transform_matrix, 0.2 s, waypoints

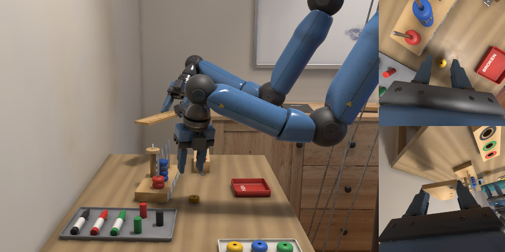R 570 -344 924, 43 55 -71, -79 62 0, 58. L 556 78 858, 7 -28 -96, -98 -22 -1, 41. Base. Camera 684 1136 1213, -11 -97 -22, -99 12 0
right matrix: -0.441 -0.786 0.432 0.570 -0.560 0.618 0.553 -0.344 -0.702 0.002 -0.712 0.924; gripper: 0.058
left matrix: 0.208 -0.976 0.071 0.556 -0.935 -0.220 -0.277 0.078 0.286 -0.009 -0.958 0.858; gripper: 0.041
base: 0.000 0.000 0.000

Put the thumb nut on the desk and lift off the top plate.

right matrix: -0.440 -0.786 0.434 0.570 -0.559 0.618 0.553 -0.344 -0.703 0.001 -0.711 0.924; gripper: 0.046
left matrix: 0.369 -0.904 0.216 0.570 -0.785 -0.428 -0.448 0.060 0.498 -0.005 -0.867 0.882
